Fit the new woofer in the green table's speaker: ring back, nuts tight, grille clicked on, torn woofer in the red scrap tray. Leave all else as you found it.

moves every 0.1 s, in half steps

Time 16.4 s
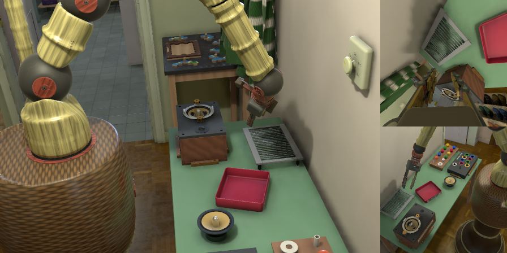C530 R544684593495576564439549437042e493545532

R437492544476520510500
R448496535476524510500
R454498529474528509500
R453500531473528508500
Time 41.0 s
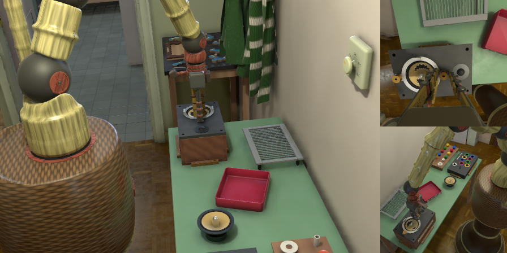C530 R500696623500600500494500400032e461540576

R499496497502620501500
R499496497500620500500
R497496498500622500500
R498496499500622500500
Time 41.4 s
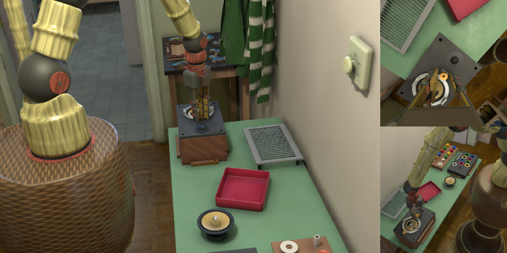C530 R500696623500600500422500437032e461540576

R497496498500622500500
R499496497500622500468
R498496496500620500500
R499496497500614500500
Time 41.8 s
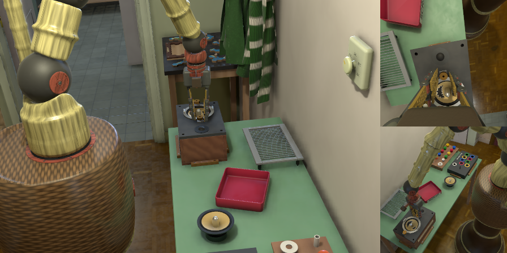C530 R500696623500600500401500516032e461540576

R498496499500574500500
R498496499501532498500
hold
hold
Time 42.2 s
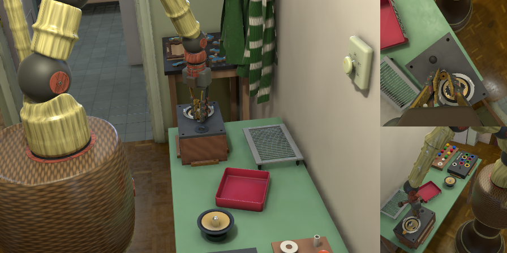C530 R500696623500600501412500548022e461540576

hold
hold
hold
R498496496500454500500
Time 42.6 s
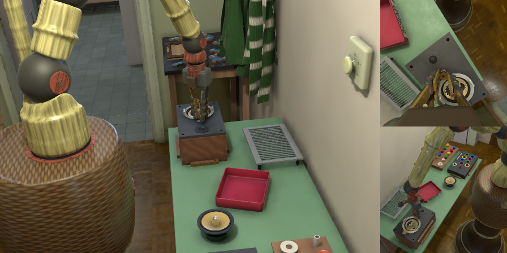C530 R500696623500600501412500547021e461540576

R498496496500408500500
R498496496500380500500
R499496497500378500500
R499496497500378500500
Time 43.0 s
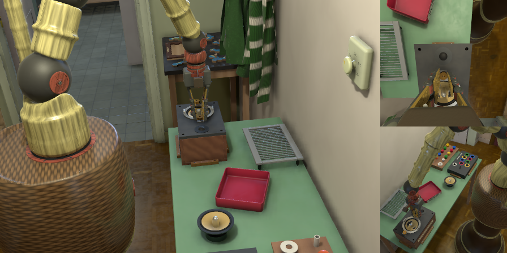C530 R500696623500600501402500479020e461540576

R499496497500378500500
R499496497501378498500
R498496499501380498500
R498496499500380500500
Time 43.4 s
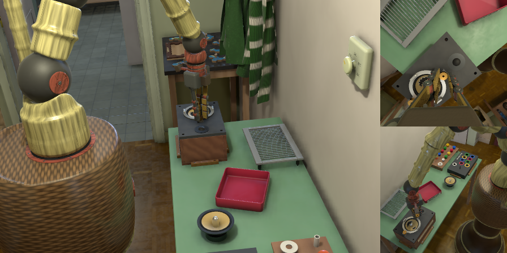C530 R500696623500600500450500413020e461540576

R498496499501378498500
R498496499501378498500
R498496499501378498500
R498496499500378500500
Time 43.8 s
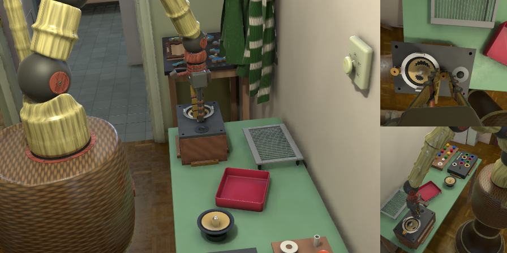C530 R500696623500600500531500405020e461540576

R498496499500378500500
R498496499501380498500
R498496499500380500500
R497496498500378500500
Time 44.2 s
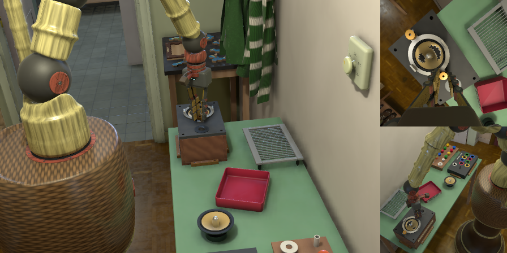C530 R500696623500600500591500459020e461540576

R497496498500378500500
R497496498500378500500
R497496498500380500500
R497494498500378500500
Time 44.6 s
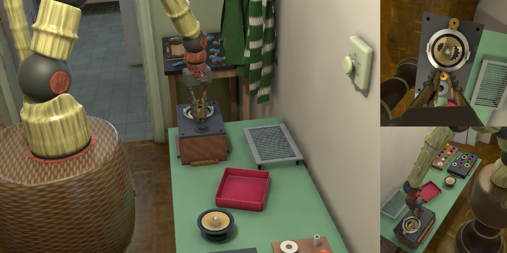C530 R500696623500600500592500540020e461540576

R497494498500378500500
R497494498500378500500
R497492498500380500500
R497492498500380500500
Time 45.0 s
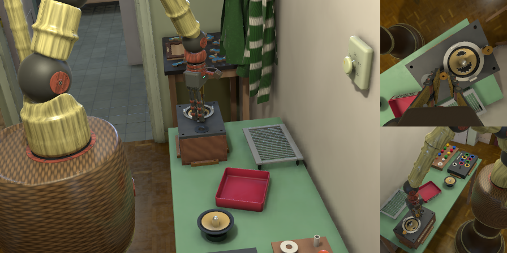C530 R500696623500600500531500595020e461540576

R497490498500378500500
R498490496500378500500
R498490496500386500500
R498490496500426500500
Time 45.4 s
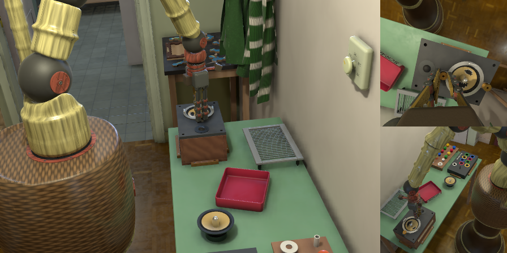C530 R500696623500600500452500588020e460540575

R498490496500468500500
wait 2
R498492496500500500511
hold
R498494496
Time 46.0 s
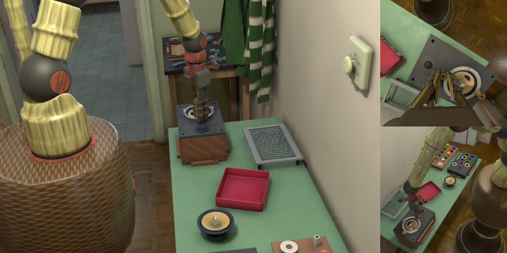C530 R500696623500600500439500580020e460540575

R498496496500510500500
R498496496500548500500
R498496496500592500500
R498496496500616500500
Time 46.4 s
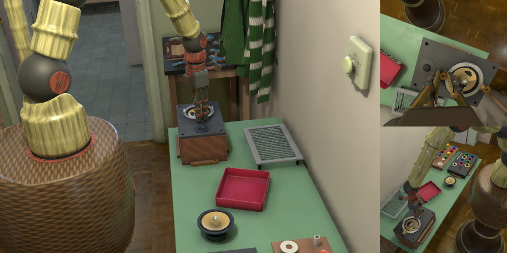C530 R500696623500600500465500594020e461540575

R498496496500622500500
R497496498500622500500
R498496499500622500500
R498496499500622500500
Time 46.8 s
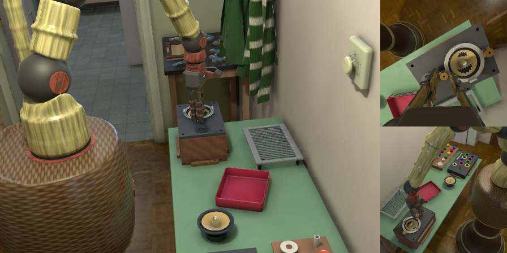C530 R500696623500600500546500589032e460540576

R499496497500622500500
R499496497502622501500
R499496497502622501500
R499496497500620500500
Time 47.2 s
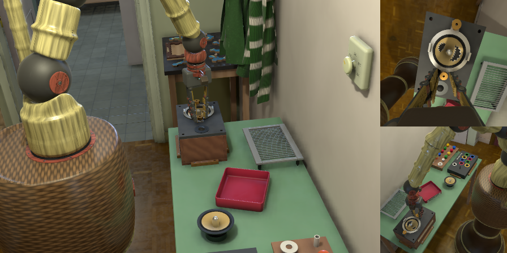C530 R500696623500600501597500524032e461540575

R499496497500620500500
R498496499500620500500
R497496498500622500500
R497496498500622500500
